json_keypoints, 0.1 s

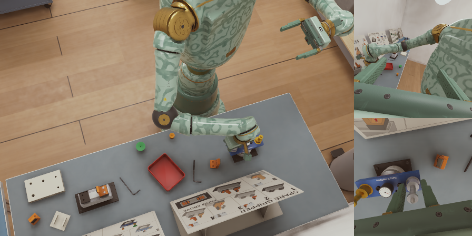R 422 -242 972, 0 0 -100, -36 -93 0, 33. L 326 65 1300, -37 -93 -7, -93 36 9, 110. Base. Camera 530 -770 2288, -25 31 -92, 69 72 5
{"right": {"points": [421.7, -242.2, 1091.8, 431.1, -216.8, 971.9, 412.1, -266.5, 971.7]}, "left": {"points": [370.2, 176.2, 1307.8, 265.8, 88.3, 1305.3, 386.5, 41.4, 1293.8]}, "base": [0.0, 0.0, 0.000]}

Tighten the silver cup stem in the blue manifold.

{"right": {"points": [422.4, -242.1, 1091.4, 418.7, -215.3, 971.5, 425.3, -268.1, 971.3]}, "left": {"points": [370.3, 176.1, 1307.8, 265.8, 88.3, 1305.2, 386.5, 41.3, 1293.8]}}
